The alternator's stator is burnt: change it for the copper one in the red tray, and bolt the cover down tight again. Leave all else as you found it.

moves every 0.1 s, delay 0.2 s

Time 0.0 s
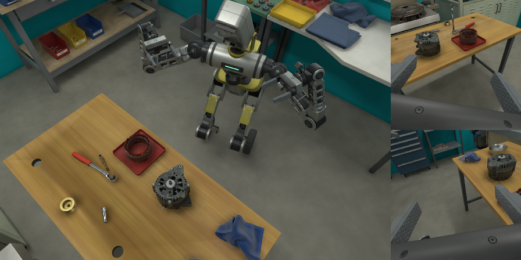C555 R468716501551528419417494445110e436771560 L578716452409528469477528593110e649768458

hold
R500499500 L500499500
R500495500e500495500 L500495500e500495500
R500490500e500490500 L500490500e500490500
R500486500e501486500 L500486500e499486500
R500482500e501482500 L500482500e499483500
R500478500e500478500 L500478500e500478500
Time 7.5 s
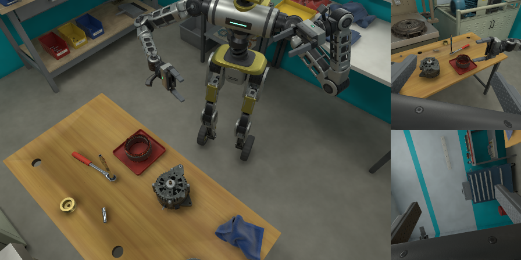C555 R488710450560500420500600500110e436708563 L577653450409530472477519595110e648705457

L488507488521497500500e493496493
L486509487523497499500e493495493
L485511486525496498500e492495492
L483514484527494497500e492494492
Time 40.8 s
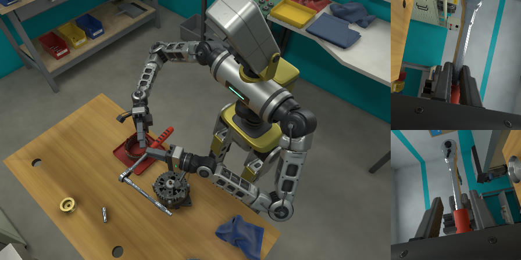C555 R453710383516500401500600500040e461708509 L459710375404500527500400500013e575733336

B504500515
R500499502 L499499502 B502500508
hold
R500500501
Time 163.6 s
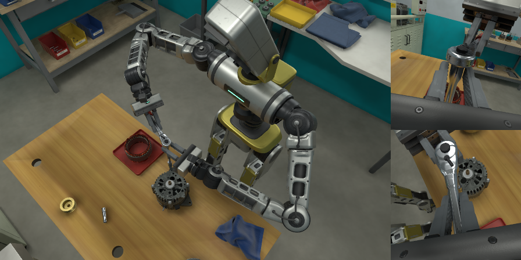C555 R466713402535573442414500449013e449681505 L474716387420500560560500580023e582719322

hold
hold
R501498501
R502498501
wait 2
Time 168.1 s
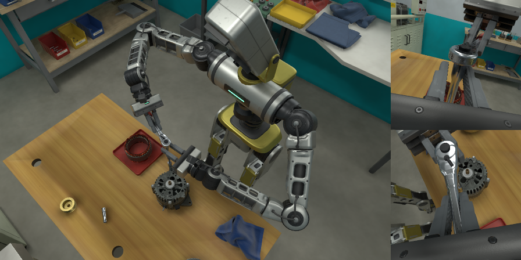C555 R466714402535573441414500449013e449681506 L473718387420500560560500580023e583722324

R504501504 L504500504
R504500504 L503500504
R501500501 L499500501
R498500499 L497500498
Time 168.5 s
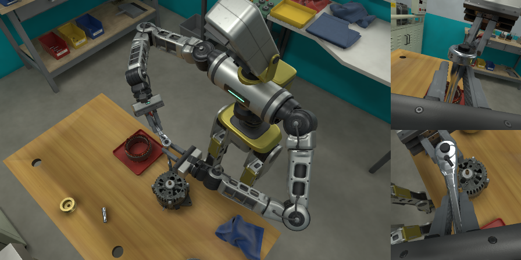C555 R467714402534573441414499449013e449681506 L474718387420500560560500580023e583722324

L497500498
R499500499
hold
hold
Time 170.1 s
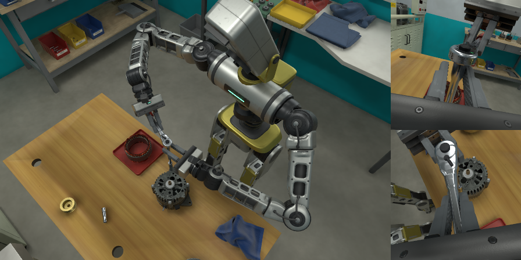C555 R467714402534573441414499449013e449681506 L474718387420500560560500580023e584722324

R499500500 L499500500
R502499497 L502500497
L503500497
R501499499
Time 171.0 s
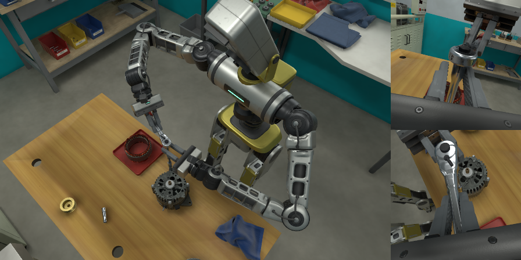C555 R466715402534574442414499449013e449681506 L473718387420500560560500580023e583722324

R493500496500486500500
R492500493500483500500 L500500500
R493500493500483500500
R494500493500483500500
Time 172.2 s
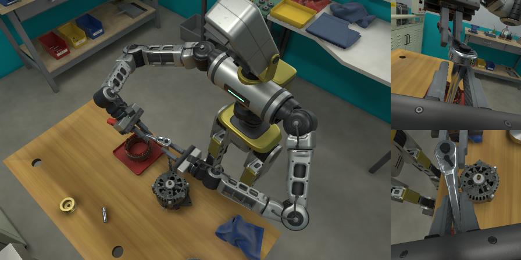C555 R459715394563573475463500407013e439688479 L473718388420500560560500580023e583722324

R499500490500483500500
R500500490500483500500
R500500491500485500500
R501501495 L500500499
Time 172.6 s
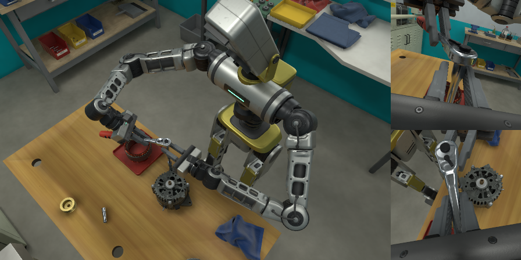C555 R457715389567573492488500401013e437688464 L473718388420500560560500580023e583722324

R501501500499500500500
L500501500
hold
R501501500500500500500
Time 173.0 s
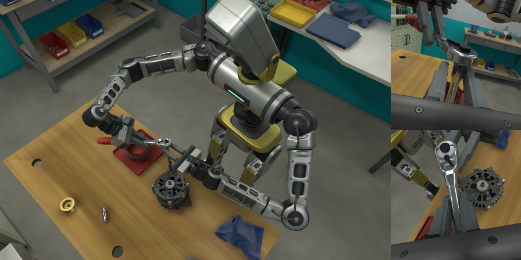C555 R457715388568574497496500400013e438688457 L473718388420500561561500580023e583722324

hold
hold
R501499500 L500498499
R502497501500501500500 L500496499
R502497504500507500500 L500496499
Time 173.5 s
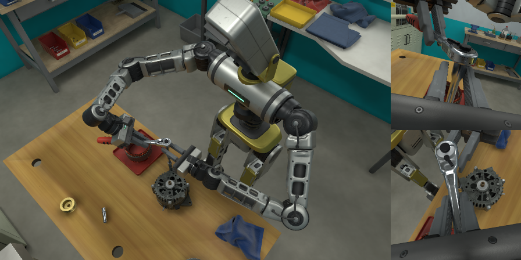C555 R457715388568574497496500400013e438688458 L473718388420500561561500580023e583722325

R502498509500513500500
R502499511500515500500
R502499510500514499500
R502501506500508499500 L500502499
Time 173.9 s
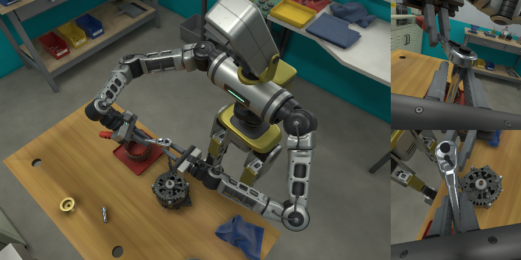C555 R458714390566574488482499402013e437688464 L473717387420500561561500580023e583721324

R501502503 L500504500
R500502501
hold
hold
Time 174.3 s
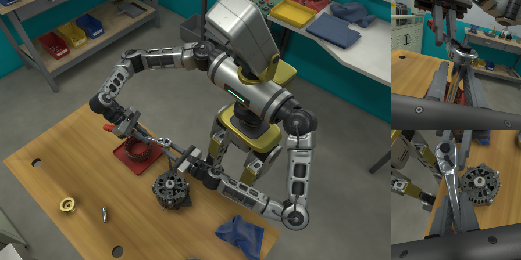C555 R458714392565573480472499404013e438689472 L473718387420500561561500580023e583722325

R501502501501500501500
hold
hold
R500500501 L500498499
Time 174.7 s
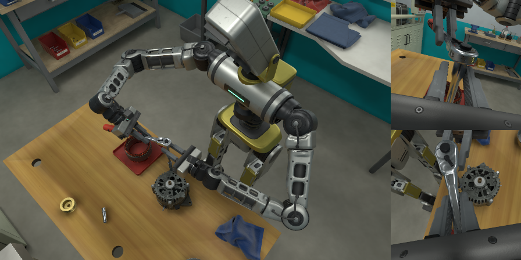C555 R458714392565573480471499404013e438689472 L473718387420500560560500580023e583722325

R500499502 L500496499
R500500502 L500498500
R500502502 L499502500
L499503499
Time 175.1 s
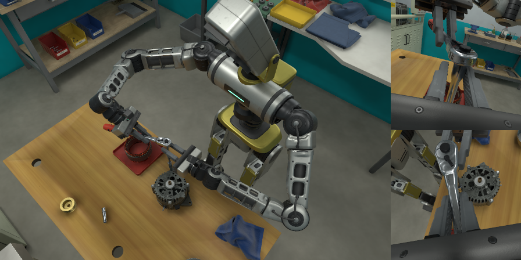C555 R458714392565573480471499404013e438689472 L473717387420500561561500580023e583721324

hold
hold
R500500501 L500499499
R500498502 L500497499
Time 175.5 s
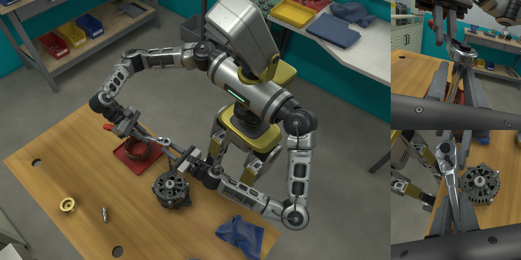C555 R458714392565573479471499404013e438689473 L473718388421500561561500579023e583722325

R501500502 L500499499
R501502501 L499502499
hold
hold
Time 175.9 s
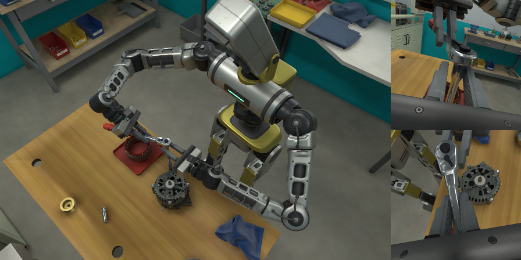C555 R458715392565573480471499404013e438689473 L473718388421500561561500579023e583721324

hold
hold
R501499499 L502500500
R501499497501498501500 L503500500
R501499497
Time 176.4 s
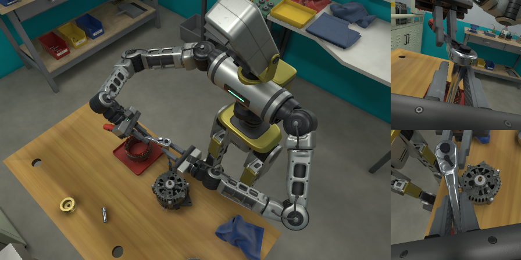C555 R458715392565573480471499404013e438689473 L473718388421500561561500579023e583722325

hold
R503499503500498500500 L499500499
R506500507500497500500 L495500498
R506500509501500499500 L486500504
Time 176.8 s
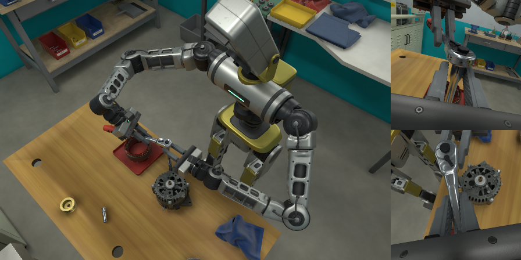C555 R459715392564574482473500404013e438689471 L474718387420500560560500580023e583722325

R506500510501504499500 L476500511
R507499510501506499500e502495518 L470501515
R507499508502506499500 L471501515
R500499499502506499500 L484499512
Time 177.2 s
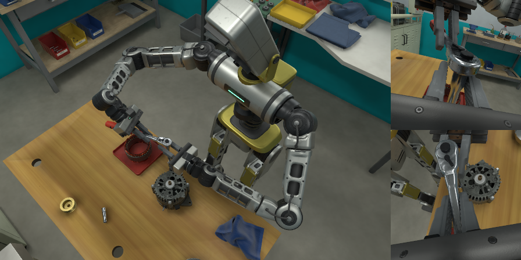C555 R459715394562574475465499406013e438689476 L468718392421500562562500579024e578722325

R494499491501507499500 L499498507
R494499493500510500500 L515499498
R497499498499513501500 L525500490
R498499502499516501500 L531501486
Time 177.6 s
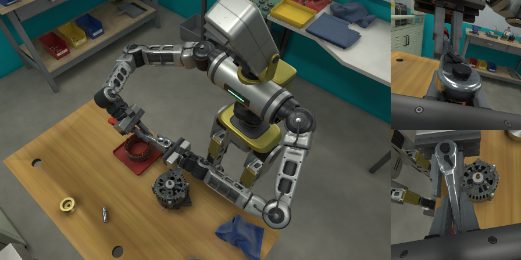C555 R459715393561574472457502410013e439687479 L463718395420500560560500580024e567716323

R499499503499515501500 L529502485
R502499507499507500500 L516501488
R506500512499499500500 L501500493
R508500512500500500500 L486500502
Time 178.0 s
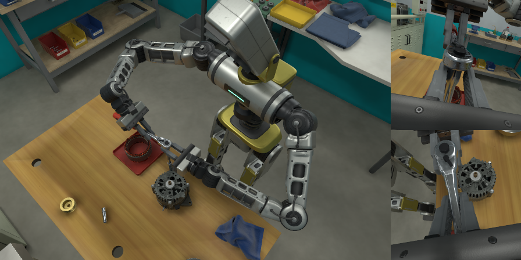C555 R460715395556575464446501416013e440687485 L473718389420500560560500580024e581721324

R508499511501504499500 L477500512
R510499510501505499500 L471500515
R509498507502506499500 L472500516
R502498498502506499500 L484499513
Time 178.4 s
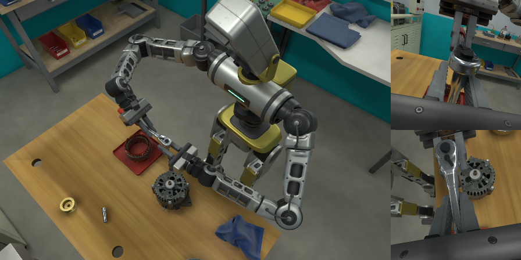C555 R462715399552574457438499422013e442686492 L468718392421500562562500579024e578722325

R496499490501507499500 L500498508
R495499491500510500500 L515500498
R498499496499513501500 L525501489
R498499498499513500500 L531502485
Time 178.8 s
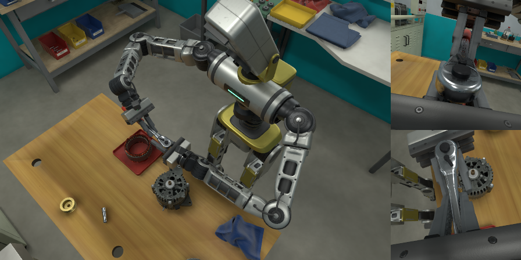C555 R462715398549575455431501428013e443685494 L463718396420500560560500580024e567715323

R497500500499510500500 L529502485
R500500506499503500500 L516501487
R505500512499497500500 L501500492
R506500511 L486499502
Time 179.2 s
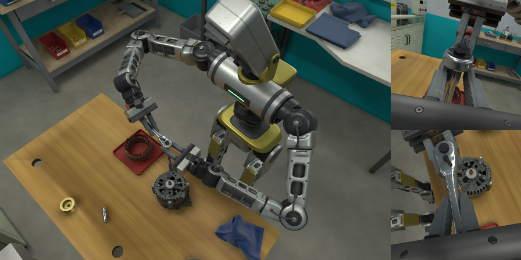C555 R464714399545575451425501433013e444684497 L473718389420500560560500580024e581722324

L477500511
R505499505502495500500 L471501515
R504499502502495500500 L472501516
R500499495502500499500 L484499513
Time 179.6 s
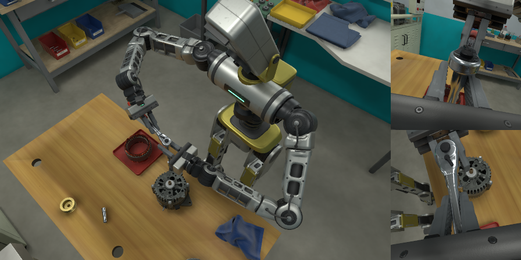C555 R464715401544574448424499435013e446683501 L468718392421500562562500579024e578723326

R495499488501504499500 L500498508
R494499489500505500500 L515499498
R495499493 L525500490
L531502485
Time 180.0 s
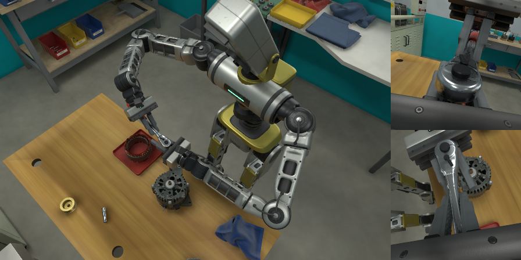C555 R464715400544575450424501435013e445684498 L463718396420500560560500580024e566714322

R495499496499506500500 L529503484
R499500504499501500500 L516502486
R504500512499497500500 L502500492
R506500511499496500500 L487500502
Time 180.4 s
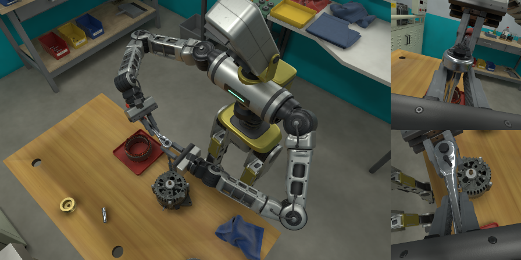C555 R464714399544575451425501434013e444684497 L472717389420500560560500580024e581722325

L477500511
L471500514
L472501515
R502498500502497500500 L482500511e473482493
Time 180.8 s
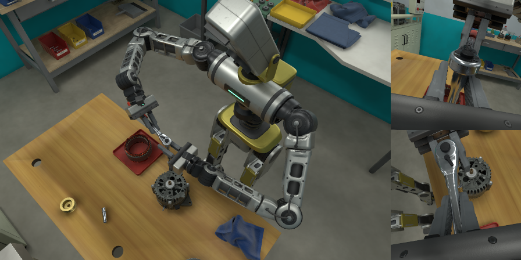C555 R464714401544574448425499434013e446683501 L470718391421500562562500579024e578723326

R500498496502500499500 L494499505
R499499496
hold
L501500501
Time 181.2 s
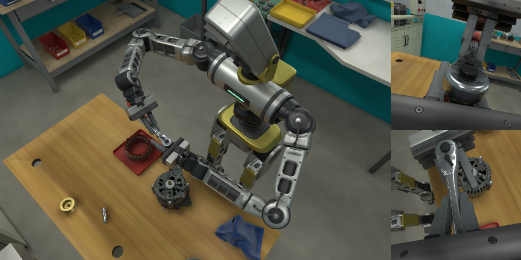C555 R464714400544574450424500435013e445684499 L463718396420500560560500580023e567716323

hold
hold
R497499495499503500500 L502499503
R494499491499506500500e498497495 L506499504
